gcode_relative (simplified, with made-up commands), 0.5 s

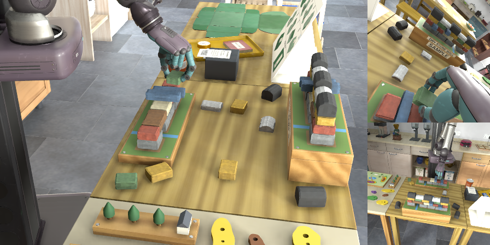R 405 -37 122, 0 0 -100, 91 -42 0, 30, tips 15 23 124, 24 68 125, 6 68 125, -10 42 56, -22 41 51. Base. Camera 332 -1174 627, 7 87 -49, 100 -8 0

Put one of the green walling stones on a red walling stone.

G91 G1 X-15.3 Y4.0 Z-8.6 A0.1 B0.3 C5.8 S15.5
